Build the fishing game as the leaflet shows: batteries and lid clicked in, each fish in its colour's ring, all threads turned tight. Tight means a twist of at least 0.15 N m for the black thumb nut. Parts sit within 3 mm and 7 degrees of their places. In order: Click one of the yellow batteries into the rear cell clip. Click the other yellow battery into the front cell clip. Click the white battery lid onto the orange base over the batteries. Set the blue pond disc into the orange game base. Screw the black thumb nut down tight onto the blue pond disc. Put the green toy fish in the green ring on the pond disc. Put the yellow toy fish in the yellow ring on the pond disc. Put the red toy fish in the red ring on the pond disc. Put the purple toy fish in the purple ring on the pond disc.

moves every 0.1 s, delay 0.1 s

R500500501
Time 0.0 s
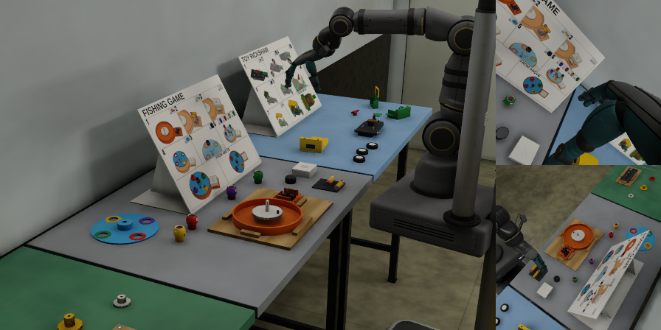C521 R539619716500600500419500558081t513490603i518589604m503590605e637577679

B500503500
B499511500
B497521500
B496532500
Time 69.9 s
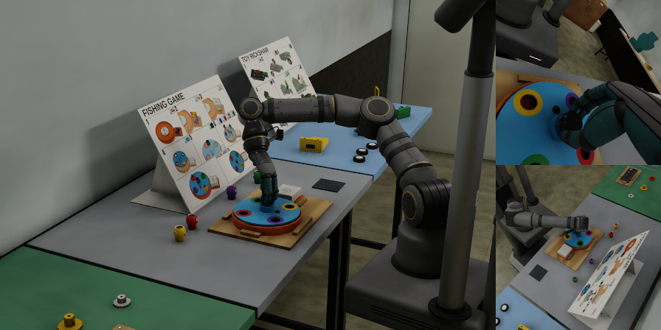C521 R512669640500600501517501401025t512520604i521557605m505558605e580625659

R500500501499566500500
R500500500499566501500
R500499500499566501500t504517496i498491498
R500499500500566500500
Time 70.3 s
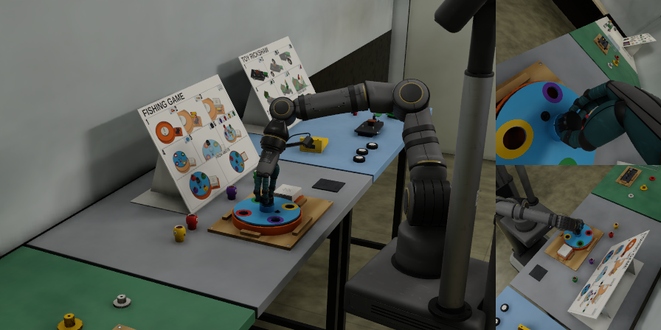C521 R512669640500600500441500419025t512520604i521557605m505557605e599613655

R500499501500566500500
R501501501500565500500e515468427
R501503501500561500500e508479437
R500503500499557500500
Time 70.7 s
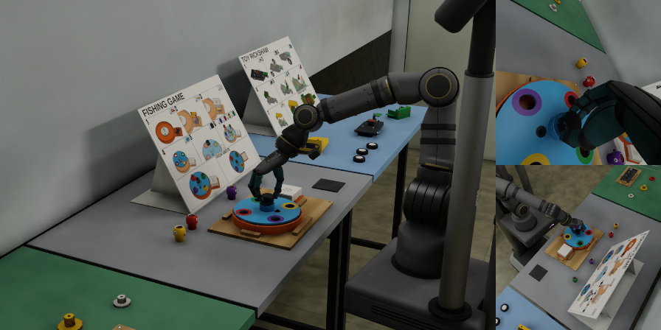C521 R512669640500600501401500485025t513520605i520557605m505557605e609599632

R500502500499553500500
R500501500500552500500
R500501500500552500500
R499501500501556500500
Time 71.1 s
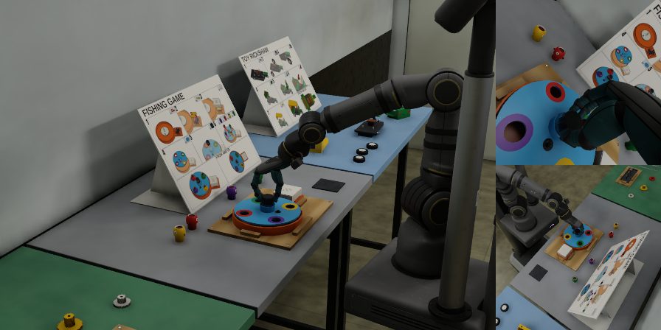C521 R512669640501600500412501548024t513520604i520557605m505557605e608595616

R499501501501561500500
R499501501501565500500
R499500501501566501500
R500501500501566500500
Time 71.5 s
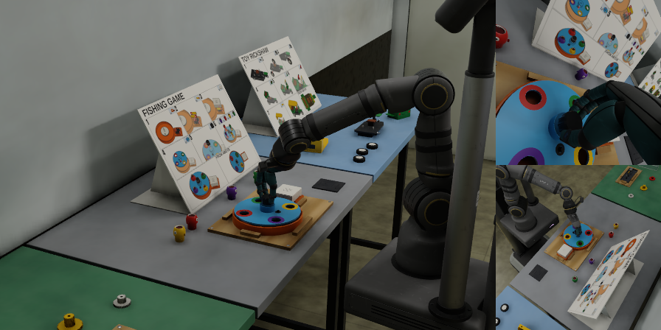C521 R512670640500600499467501594024t513520605i520557605m505557605e598595611

R500501500501566500500
R500501500500566499500e444519490
R500501500500566499500
R500501500500566499500
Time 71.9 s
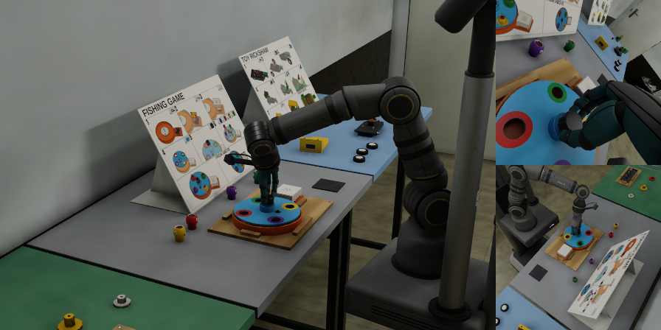C521 R512670640499600500545500589024t513520605i520557605m505557605e580599608

R500501500500565499500
R500501500500558500500
R500500500499548500500t502517495m500493498
R500500500499531500500
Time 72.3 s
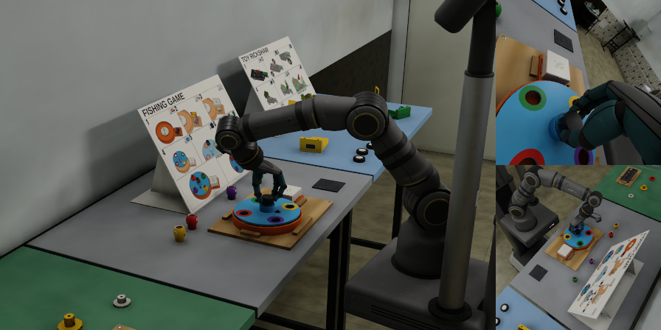C521 R512670640500600501594500535024t513520605i520557605m505557605e564608608

hold
hold
hold
hold
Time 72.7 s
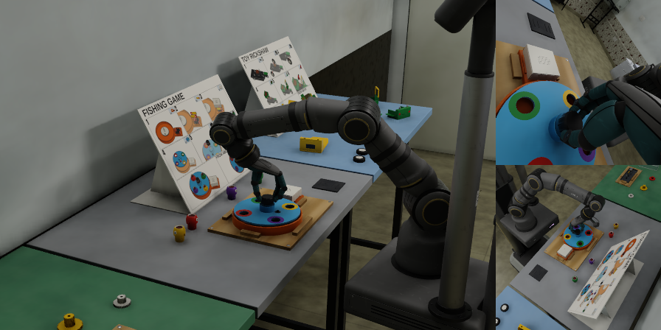C521 R512670640500600500599500516025t512520604i520557605m505557605e560611610

R500500500500502500500t501509498i499495499m500497499
R500500500500504500500t500501500i500499500m500499500
R500499500500505500500t500499500i500501500m500501500
Rt501499500i500502500m500502500
R499499500499490500500t501498500i500503500m500502500
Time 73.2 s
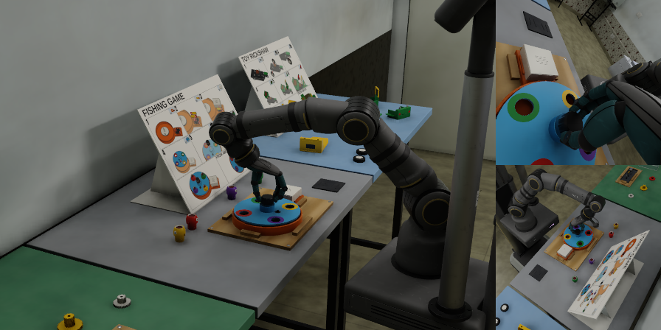C521 R512670641500600501599500512027t512518604i520557606m505558605e560611611

R500498500499474500500t501498500i500503500m500503500
R500498500499457500500t500494500i500508500m500508500
R500498500500446500500t500495500
R500499500500440500500m500504500
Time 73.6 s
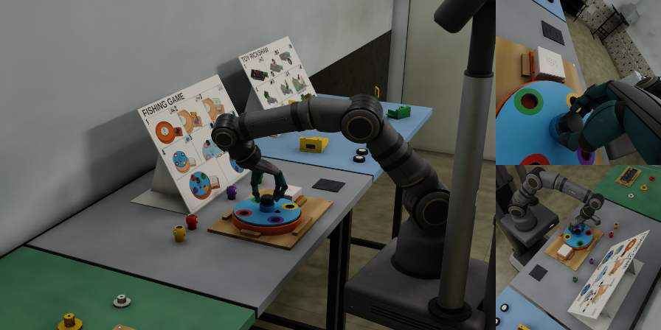C521 R512670641500600500594500535034t512516604i520562606m505562605e563609609

R500499500500438500500
R501499500500438500500
R501499500500438500500
R500499500500439501500
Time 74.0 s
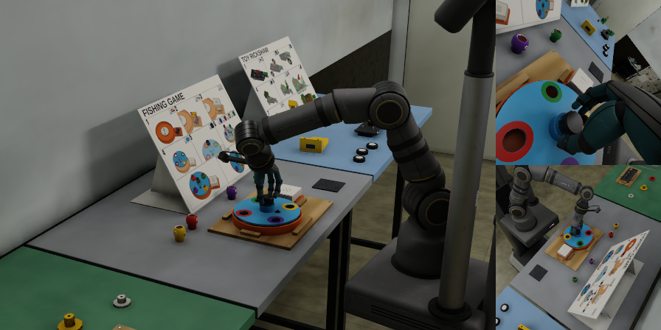C521 R512670641500600500545500589042t512512604i520567606m505567605e577600607

R500499500500439501500
R500499500500439501500
R501500500500438500500
R501500501500439500500
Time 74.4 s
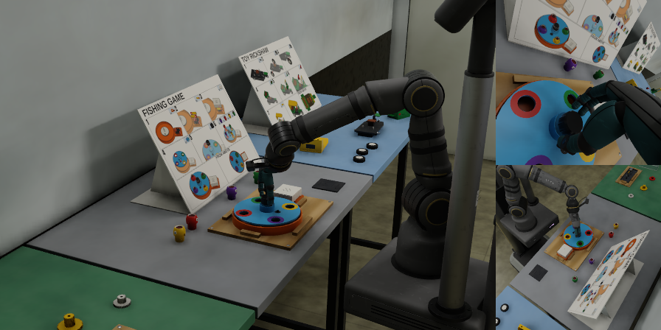C521 R512670640500600500472500596042t512512604i520567606m505567605e595595610

R500500501500441501500
R500499501500444501500e524502519
R499498502499447501500
R499498502499447501500
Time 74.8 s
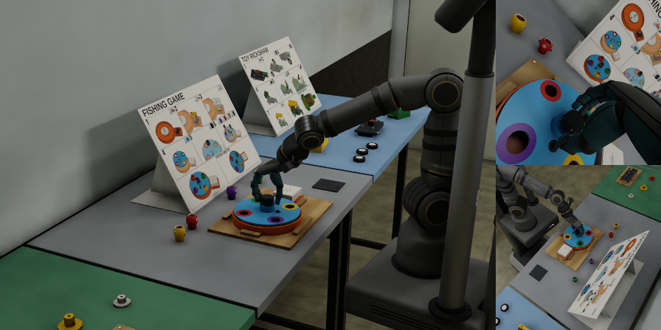C521 R512670640501600501415500553042t512512604i520567606m505567605e607595614

R499498503499445501500e505511549
R499498502500442501500
R499500501500439500500e495529574
R500502501500438500500
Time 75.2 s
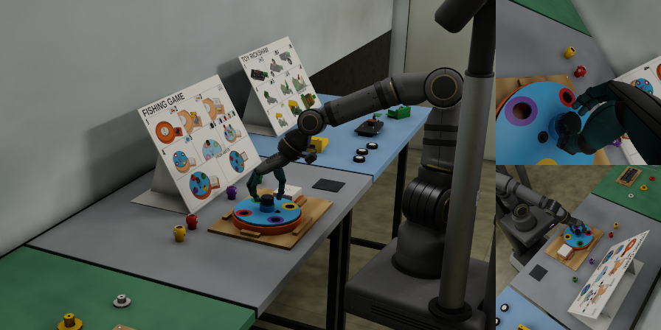C521 R512669640500600500401500490042t512512604i520567606m505567605e610598629

R500504501500438499500
R500503501500438499500
R499502501500438499500
R500501501500439500500
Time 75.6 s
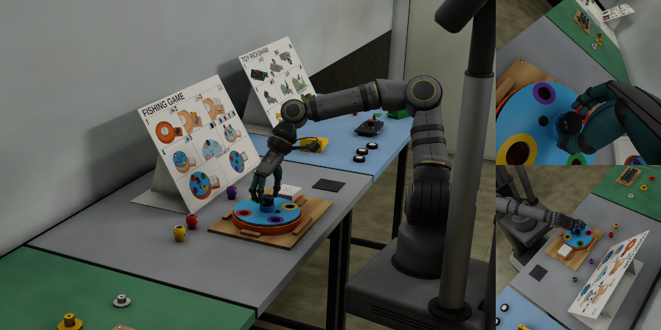C521 R512670640500600500435500424042t512512604i520567606m505567605e604611653

R500500501500439500500
R500500500500439500500e445526503
R500499500500438500500
R500499500501442500500
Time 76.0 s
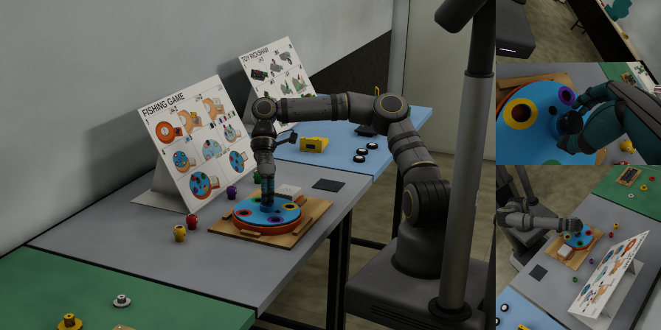C521 R512670641500600500504500400042t512512604i520567606m505567605e586624661

R500498500501449500500
R500498500501461500500
hold
R500498500501491500500
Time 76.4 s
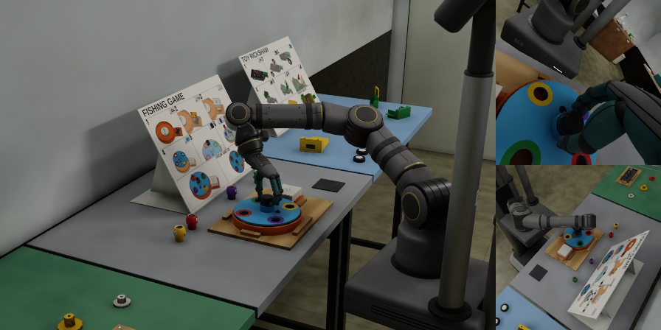C521 R512670640500600499563499422042t512512604i520567606m505567605e571630658

hold
hold
hold
hold
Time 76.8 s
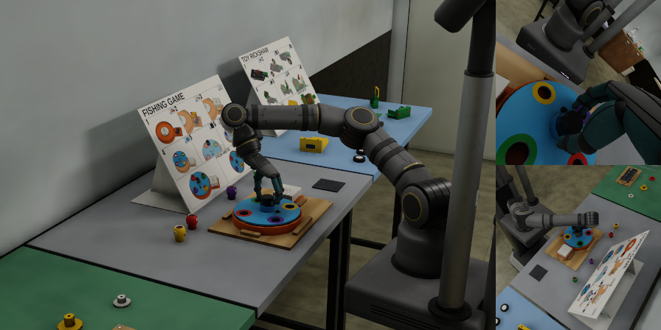C521 R512670640500600500569500428042t512512604i520567606m505567605e569630657

Rt500506500i500495500m500496500
hold
Rt500506500i500494500m500495500
Rt500505500i500494500m500496500
Rt500504500i500494500m500496500
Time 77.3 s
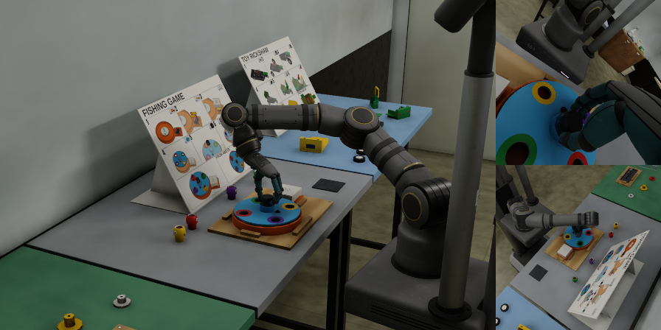C521 R512670640500600500569500427032t512517604i520562606m505563605e569630657

Rt500499500i500494500m500496500
Ri500499500m500496501
Rt500503499i499497499m501500500
Rt501511498i499495499m500498499
Rt501517497i499492498m500495498
R500499501500506500500t501516497i499492498m500494498
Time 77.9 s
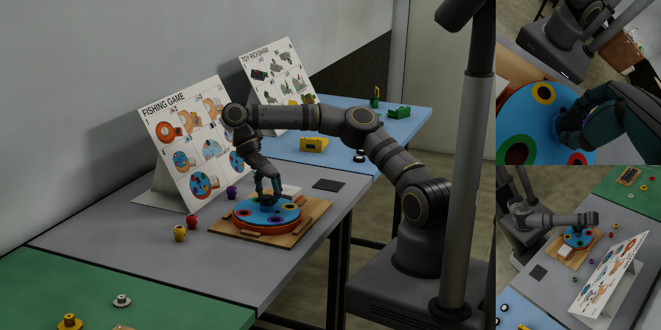C521 R512670640500600500569500427027t512519604i520558606m505559605e569630657

R500500500500520500500t501516496i499491497m500493497e514493505
R501500500500536500500i499490498
R501500501499551500500
R501500501499560500500t503517495i498490498m500493498
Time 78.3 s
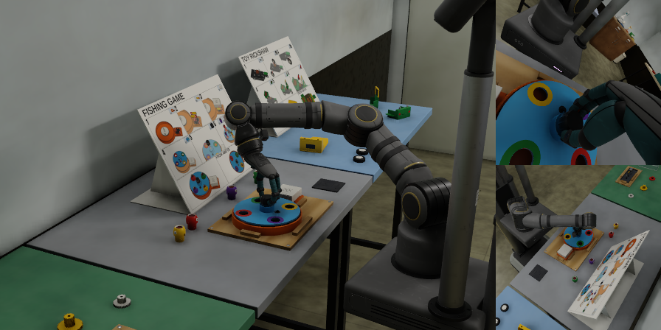C521 R512670640500600501553501415025t512520604i521557605m505558605e573628658

R500500501499565501500e557472502
R500500501500566501500t504517495i498490497
R500500501500566500500
R500500501499566500500
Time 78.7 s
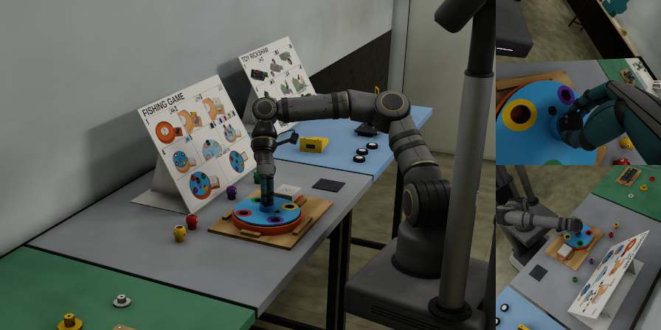C521 R512670640500600501481501402025t511521604i521557606m506558605e591620659

R500499500499566500500
R501499500500566501500
R500499500500566501500
R501501501500564500500e511467425
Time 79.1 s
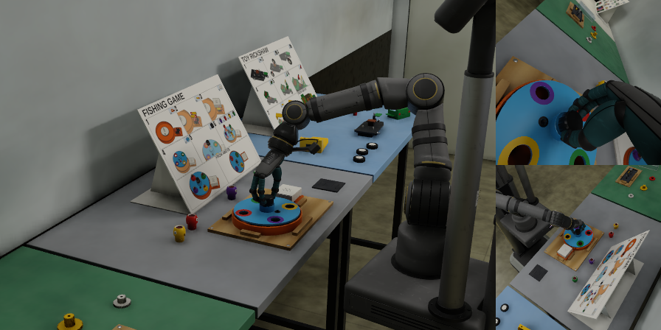C521 R512670640500600500416500445025t512520604i521557606m506558605e607605645

R500503501500560500500e503478437
R500503501500555500500
R500501500500552500500t504517495m499492497
R500501500499551500500
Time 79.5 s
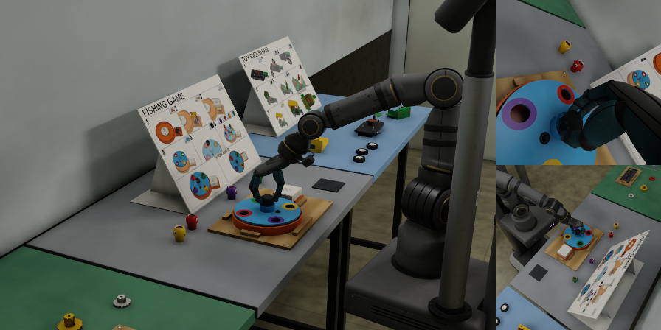C521 R512670640500600501401500516025t512520604i521557606m506558605e609596621

R500501500499553500500
R499501501500558501500
R499500501501563500500
R499500501501565500500
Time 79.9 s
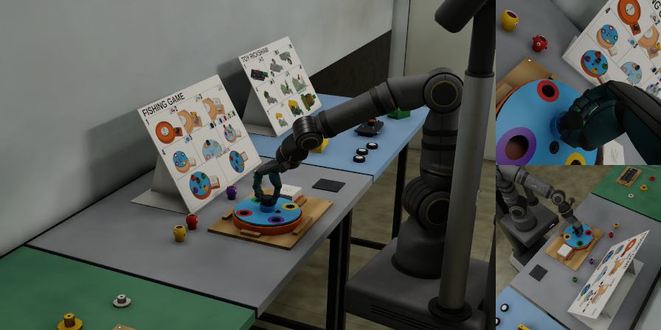C521 R512670640501600499430501572024t513521604i521557606m505558604e604594612

R500500501501566500500
R500500500501566500500
R500500500500567500500
R500501500500567500500e445521489
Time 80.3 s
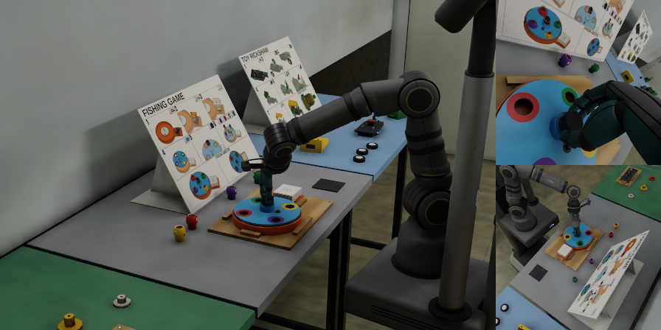C521 R512670641500600500502500600024t513520604i521556605m505557604e588596609

R500501500500567500500
R500500500500566499500
R500500500499563499500
R500500500499555499500
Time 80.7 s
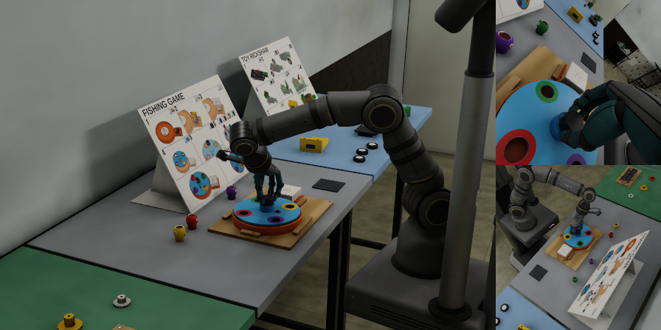C521 R512671641500600501580500560024t512520604i521556605m505557604e565606607

R500500500499543500500
R500500500499526500500m500494498
hold
hold
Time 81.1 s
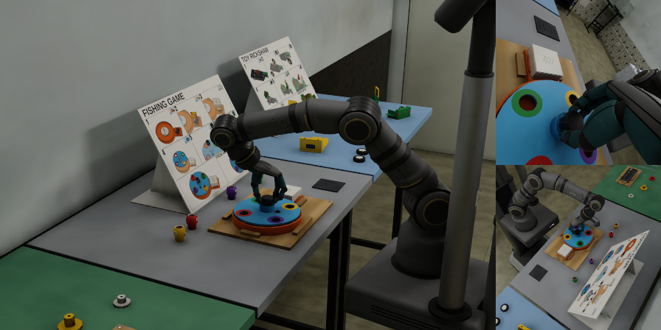C521 R512671641500600501598500518024t512520604i521556605m505557604e560611610

hold
R500500500500502500500t504515497i498492498m500495499
R500499500500503500500t502506499i499497499m500498499
R500499500499505500500t500499500i500501500m500501500
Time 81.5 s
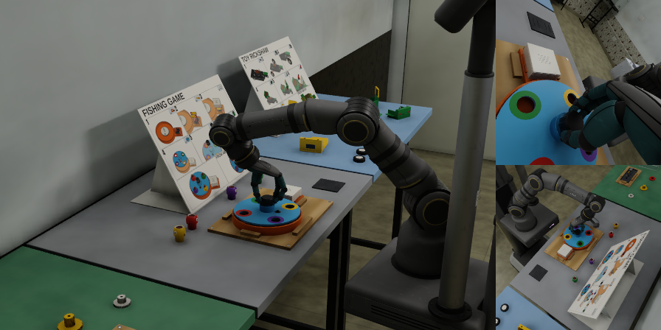C521 R512671641500600501599500515024t512520604i521556605m505557604e559611610

R500499500499503500500t500499500
R500499500499490500500t500499500i500502500m500502500
R500498500499474501500t500498500i500502500m500502500
R500498499500457501500t500496500i500505500m500505500
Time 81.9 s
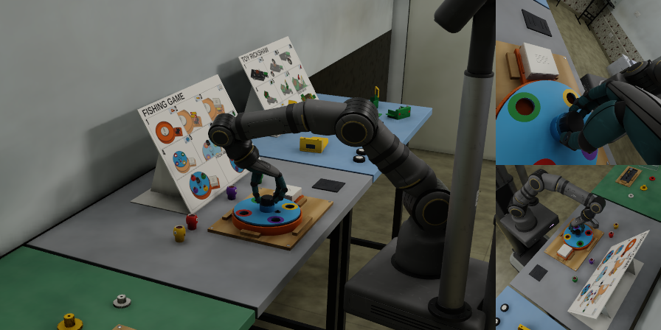C521 R512671641501600500599499513028t512518604i521558605m505559604e559611610

R500498499500447500500t501493500i500508500m500506501
R500498500500441500500t501496500
R500499500500439500500m501503500
R500499500500438500500
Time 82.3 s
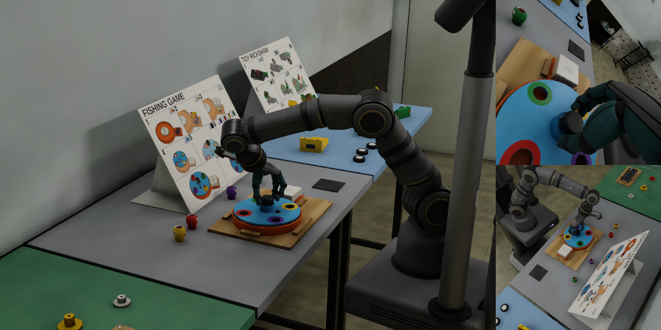C521 R512671641500600500576500566040t512512604i521565606m505565605e568605606

R500499500500438500500
R500499500500438500500m500501500
R501499500500439500500
R501499500500439501500
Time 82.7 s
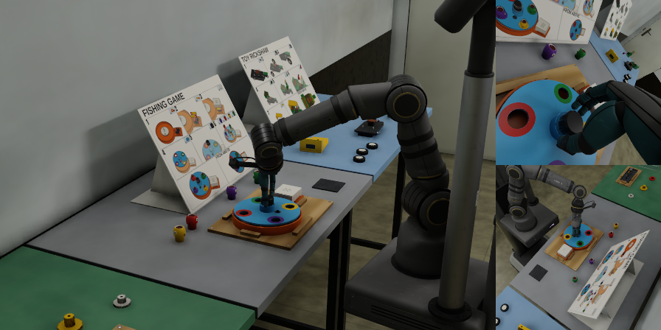C521 R512670640501600500510500600042t513512604i521567605m506566605e585597608

R501499500500439501500
R500499501500440501500
R500499501499441500500
R500499502499444500500e524502519
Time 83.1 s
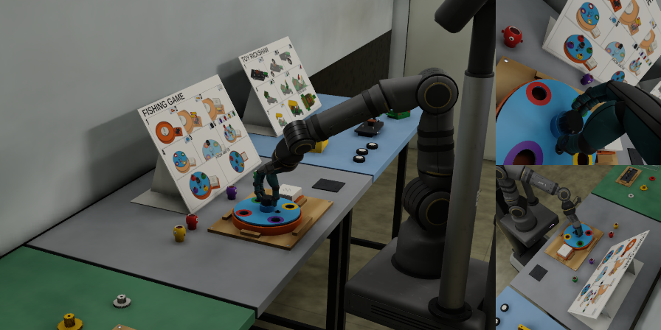C521 R512670640501600500439500580042t513512604i521567605m505567605e602594612

R499498502500446501500
R499498502500447501500e512507539
R499498502500445501500
R499499501499442500500
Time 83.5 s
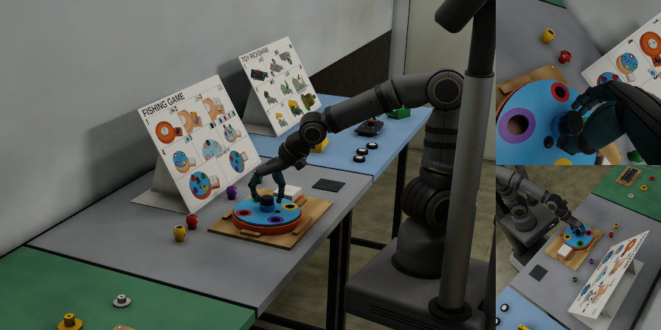C521 R512670640500600501403500525042t513512604i521567605m505567605e609595620

R499501501499440500500e496531576
R500502501499439500500
R500503502500438500500
R500502501500438500500
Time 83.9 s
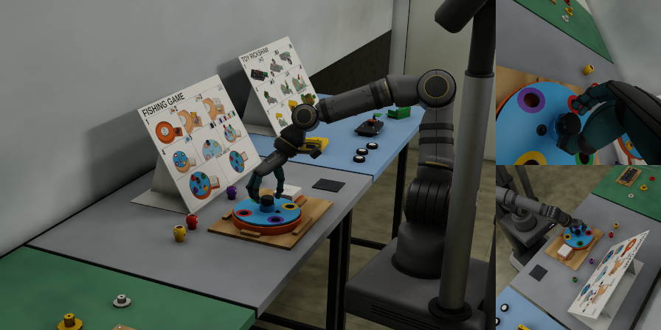C521 R512669640500600500411500455042t513512604i521567605m505567605e609605644

R500501501500438500500
R500501501500439500500
R500500501501439500500
R500500500501442500500
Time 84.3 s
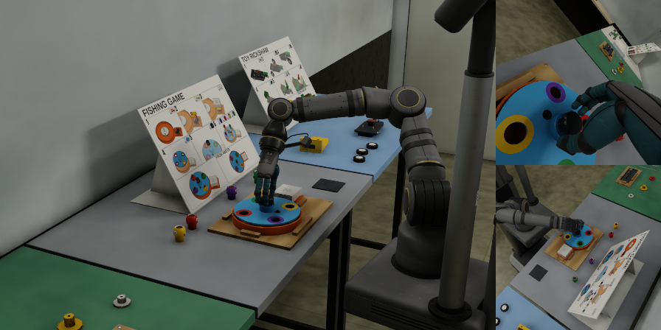C521 R512670640500600499466499406042t513512604i521567605m505567605e596620661

R500499500501449500500e452516494
R500499500500462499500
R500498500501478499500
hold
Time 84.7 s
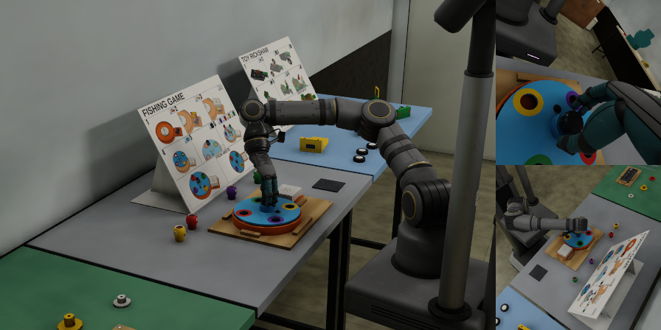C521 R512671640500600499528499404042t513512604i521567605m505567605e579628661

hold
hold
hold
hold
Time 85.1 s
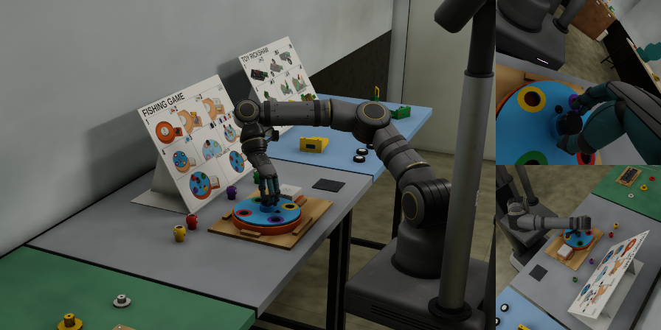C521 R512670640501600500536500407042t513512604i521567605m505567605e577628660

hold
R500499500
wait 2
Rt500505500i499495500m500496500
hold
Rt500505500i500494500m500496500
Rt500504500i500494500m500496500
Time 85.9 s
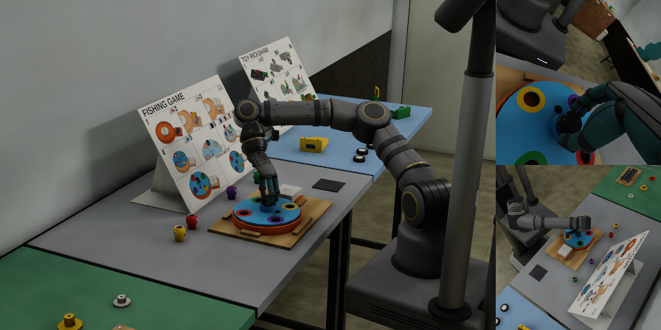C521 R512670640500600500536500407035t513516604i520562606m505563605e577628660

Rt500504500i500494500m500496500
Rt500504500i500494500m500496500
Rt500499500i500499500m500496501
Rm500496500
Rm500495500
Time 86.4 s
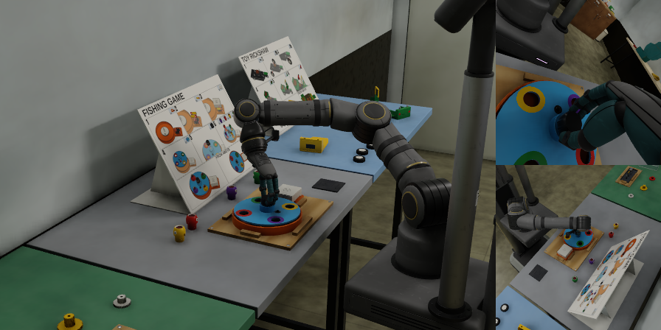C521 R512670640500600500536500407029t513517605i520558606m505558606e577628660

Rt500507499i499494499m500498499
Rt501514498i499491498m500496498
Rt501515497i499491498m500495497
R500500501500506501500t501512497i499492498m500495498
R501500501500518501500
R501500501500533500500
R501500501499547500500t502512497e542479502
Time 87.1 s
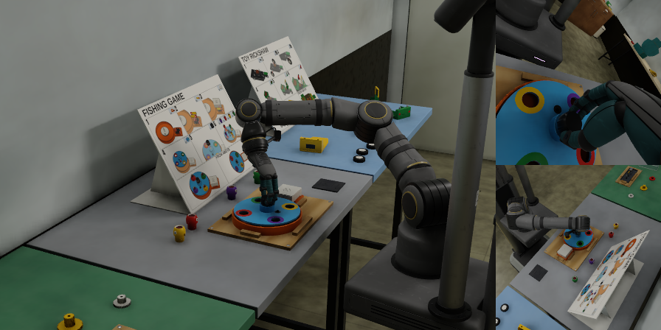C521 R512670640500600500529501404025t512519604i520557606m506557605e579627661

R500500501499555500500t503514497i499491498m499494498
R500500501500559500500t503516496i499490497m499493497
R500500500500560500500t503517496
R501500500500561500500
